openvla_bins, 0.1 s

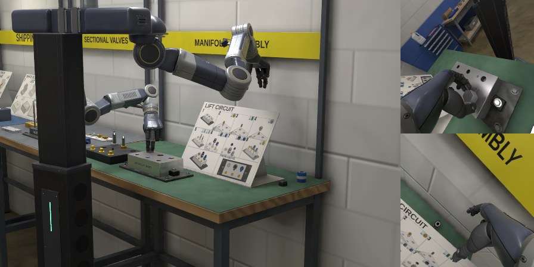R 215 -187 2225, 0 98 18, 62 -14 77, 96, tips 15 -12 123, 24 105 124, 6 106 125, -10 40 66, -21 39 60. L -211 55 2347, 0 98 18, -21 -17 96, 38, tips 16 -20 125, 24 -73 126, 6 -73 125, -10 -40 61, -22 -40 55. Base. Camera 571, 0 -98 -18

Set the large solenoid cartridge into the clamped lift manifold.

128 128 128 128 128 128 255 128 128 128 128 128 128 128 128 128 128 128 128 128 128 128 128 122 127 128 128 128 98 128 128 128 128 128 128 128 128 128 128 128 128 128 128 129 128 128 128
